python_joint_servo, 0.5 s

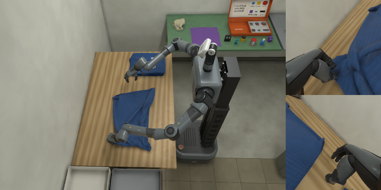R joints 34 61 -50 106 40 -53 44, 621 -227 109, 1 0 -100, 98 20 1, 52, tips 17 12 124, 27 81 124, 6 81 125, -16 81 121. L joints 50 51 -58 62 78 -38 -6, 718 336 48, 0 0 -100, -93 36 0, 2, tips 16 -35 124, 24 -54 125, 6 -53 125, -13 -47 121. Torso joints 697. Base. Camera 381 1107 1758, 7 -58 -81, -100 -5 -5
right.servo_j([0.599, 1.066, -0.868, 1.842, 0.703, -0.931, 0.769])
right.gripper.move(0.052)
right.move_thumb(0.017, 0.012, 0.124)
right.move_index(0.027, 0.081, 0.124)
right.move_middle(0.006, 0.081, 0.125)
right.move_ring(-0.016, 0.081, 0.121)
left.servo_j([0.865, 0.898, -1.009, 1.085, 1.369, -0.663, -0.101])
left.gripper.move(0.002)
left.move_thumb(0.016, -0.035, 0.124)
left.move_index(0.024, -0.054, 0.125)
left.move_middle(0.006, -0.053, 0.125)
left.move_ring(-0.013, -0.047, 0.121)
torso.move(0.697)
base.move(0.000, 0.000, 0.000)

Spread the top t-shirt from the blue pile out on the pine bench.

right.move_thumb(0.017, 0.013, 0.124)
right.move_middle(0.006, 0.082, 0.125)
right.move_ring(-0.016, 0.081, 0.122)
left.servo_j([0.875, 0.879, -0.991, 1.010, 1.414, -0.671, -0.173])
left.gripper.move(0.000)
left.move_thumb(0.020, -0.067, 0.110)
left.move_index(0.023, -0.036, 0.117)
left.move_middle(0.006, -0.043, 0.120)
left.move_ring(-0.012, -0.047, 0.121)
